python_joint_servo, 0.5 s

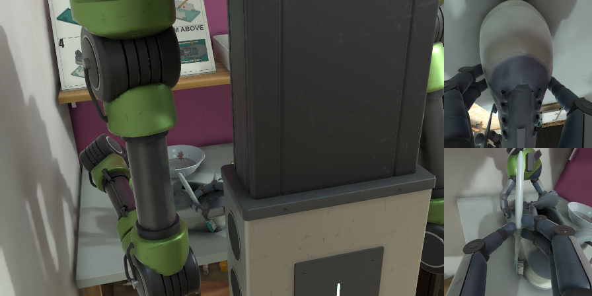R joints -30 -24 122 63 -72 13, 341 101 864, 56 79 -25, 82 -49 29, 4, tips 0 -10 145, 12 12 146, -12 10 145. L joints 16 -11 123 40 -79 157, 437 199 810, 2 -37 -93, 95 -30 14, 82, tips 0 49 145, 12 -53 146, -12 -47 146. Torso joints 547. Base. Camera -625 241 1458, 89 -19 -42, -23 -97 -5
right.servo_j([-0.517, -0.427, 2.132, 1.106, -1.255, 0.220])
right.gripper.move(0.004)
right.move_thumb(0.000, -0.010, 0.145)
right.move_index(0.012, 0.012, 0.146)
right.move_middle(-0.012, 0.010, 0.145)
left.servo_j([0.279, -0.193, 2.151, 0.694, -1.371, 2.739])
left.gripper.move(0.082)
left.move_thumb(0.000, 0.049, 0.145)
left.move_index(0.012, -0.053, 0.146)
left.move_middle(-0.012, -0.047, 0.146)
torso.move(0.547)
base.move(0.000, 0.000, 0.000)

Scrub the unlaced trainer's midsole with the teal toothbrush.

right.servo_j([-0.573, -0.508, 2.159, 1.163, -1.184, 0.075])
right.gripper.move(0.000)
right.move_thumb(0.000, 0.010, 0.134)
right.move_index(0.012, -0.006, 0.138)
right.move_middle(-0.012, -0.002, 0.141)
left.servo_j([0.281, -0.191, 2.150, 0.702, -1.382, 2.723])
left.gripper.move(0.067)
left.move_thumb(0.000, 0.023, 0.142)
left.move_index(0.012, -0.035, 0.146)
left.move_middle(-0.012, -0.027, 0.145)
